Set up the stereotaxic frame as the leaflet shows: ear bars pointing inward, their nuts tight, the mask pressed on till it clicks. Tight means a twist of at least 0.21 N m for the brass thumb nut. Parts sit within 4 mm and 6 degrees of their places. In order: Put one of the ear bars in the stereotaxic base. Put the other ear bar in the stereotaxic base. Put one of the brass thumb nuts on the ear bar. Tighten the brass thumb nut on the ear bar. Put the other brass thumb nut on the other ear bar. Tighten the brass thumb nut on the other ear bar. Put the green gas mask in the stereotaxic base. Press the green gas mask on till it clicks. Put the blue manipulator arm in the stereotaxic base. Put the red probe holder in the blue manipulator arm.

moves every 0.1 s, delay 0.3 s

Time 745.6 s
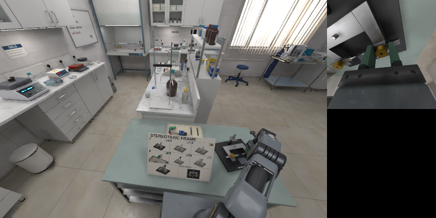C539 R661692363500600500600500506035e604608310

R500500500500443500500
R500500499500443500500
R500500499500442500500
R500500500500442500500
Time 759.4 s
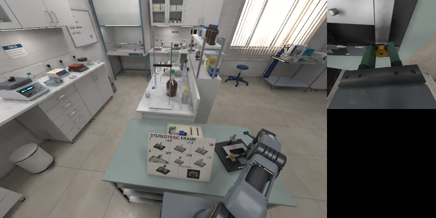C539 R661692362500600500586500551035e604608310

R500500500500447500500
R500500500500447500500
R500500500499446500500
R500500500499446500500
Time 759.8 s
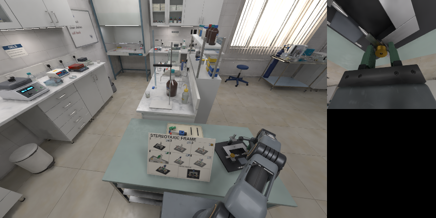C539 R661692362500600500520500598035e604608310

R500500500500446500500
R500500500500446500500
R500500500499447500500
R500500500499447500500
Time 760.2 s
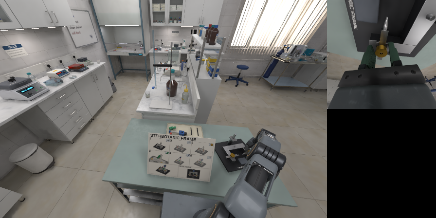C539 R661692363500600500441500581035e604609310

R500500500500446500500
R500500500500446500500
R500500500499447500500
R499500500499448500500
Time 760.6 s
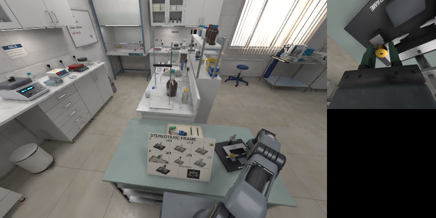C539 R661692362500600500401500512035e604609310

R499500500500453500500
R500499500500462500465
R501500500500479500500
hold
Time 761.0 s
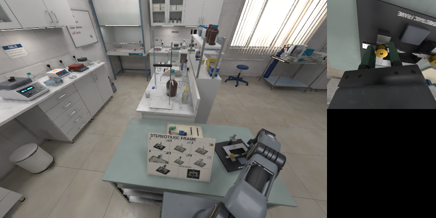C539 R661693362500600500423500436035e604609310

R500500500500499500500
hold
hold
hold
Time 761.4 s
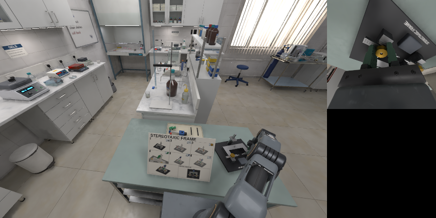C539 R661693362500600500443500418027e604609310

hold
R500500500500516500500
R500500500500532500500
R500500500500541500500
R500500500500548500500
R500500500501551500500
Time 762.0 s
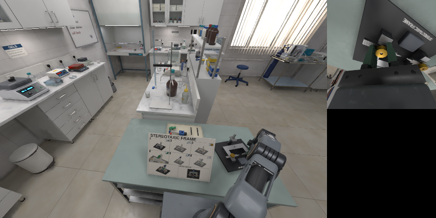C539 R661693362500600500430500429027e604609310

R500500500501551500500
R500500500500551500500
R500500500500551500500
R500500500500551500500
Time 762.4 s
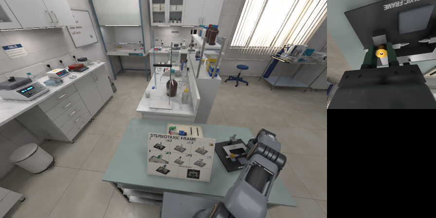C539 R661693362500600500400500494027e604609310

R500500500500551500500
R500500500500551500500
R500500500501551500500
R500500500501551499500
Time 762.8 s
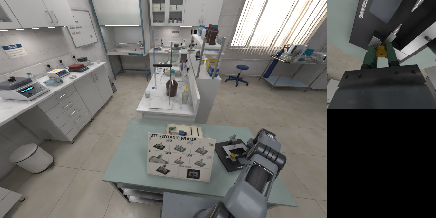C539 R661693362500600500425500566027e604609310

R500500500500551500500
R500500500501551500500
R500500500501551500500
R500500500501552500500
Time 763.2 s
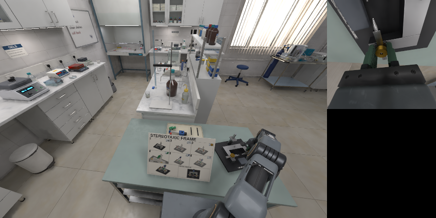C539 R661693362500600500494500600027e604608310

R500500500501550500500
R500500500501542500500
R500500500500533500500
R500500500500528500500
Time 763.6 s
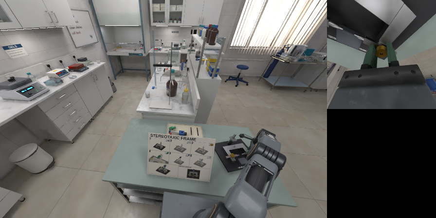C539 R661693362500600500566500575027e604609310

R500500501500527500500
R500500501500526500500
R500500500500526499500
R500500500500517499500
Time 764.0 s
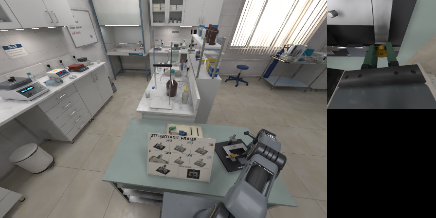C539 R661693362500600500594500534026e604609310

R500500500500507500500
hold
hold
R500500500500502500511
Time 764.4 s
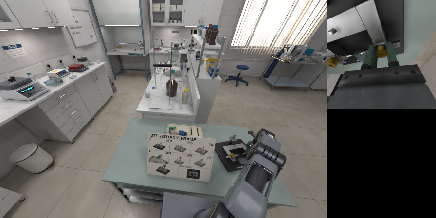C539 R661693363500600500600500507026e604609310

hold
hold
hold
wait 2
R500489500
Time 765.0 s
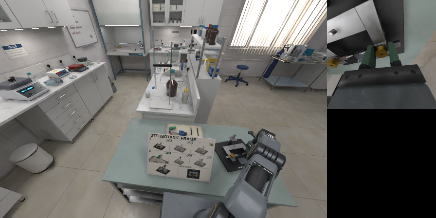C539 R661693363500600500600500506037e604609310

R497480500501497500500
R484477502502486500500
R471479505502474500500
R459482508502464500500
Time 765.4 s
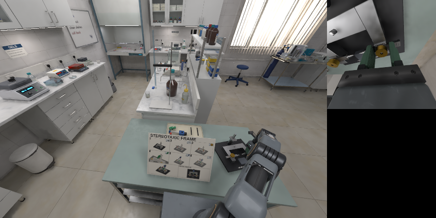C539 R661691362500600500600500505037e603607310

R451487510503456500500
R449491511504453500500
R449494512504453499500
R449497514504452498500
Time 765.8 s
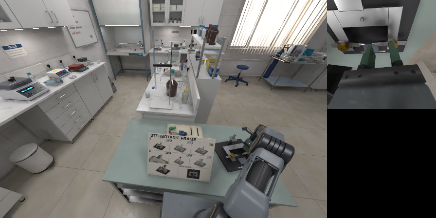C539 R649682364500600503591499541037e598590310

R449498515504452497500
R450499516505453497500
R451499517505453496500
R451500519505453495500
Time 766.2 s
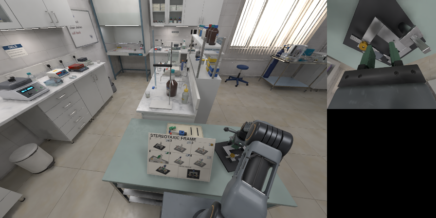C539 R626679370498600509541493591037e587577311

R451501520506453495500
R452501520506452494500
R453502521506453493500
R454503522506453493500
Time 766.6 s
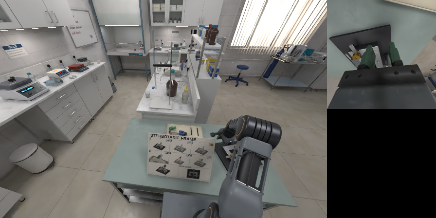C539 R604678377496599514469485594037e576572314

R454503523506453492500
R455503525507454491500
R455504526507454491500
R456505527508454490500
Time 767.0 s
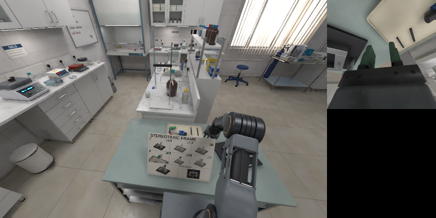C539 R583679386494598520413485547037e567572318

R456505528508454489503
R457505529508454488500
R458506530508455487500
R458507531508455487500
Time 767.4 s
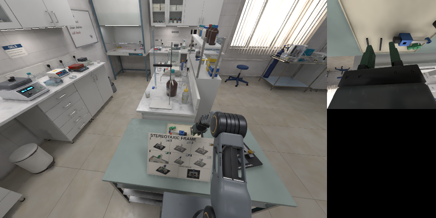C539 R563681397492596526403498477037e557575323

R458508532509455487500
R459510533509456486500
R462511533509458485500
R467512530508463487500
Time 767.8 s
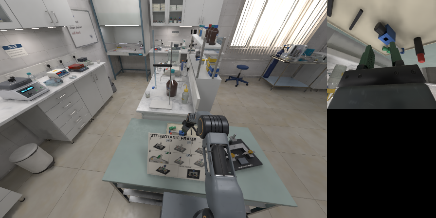C539 R543684411490595531443520420040e547584329

R474512524506470489500
R483512517505480493500
R490511510503489496500
R497507505502495498500
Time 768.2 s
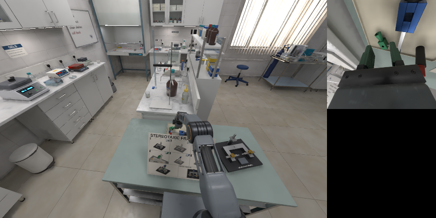C539 R526689424488593536506537407040e539599334

hold
hold
hold
R500507500
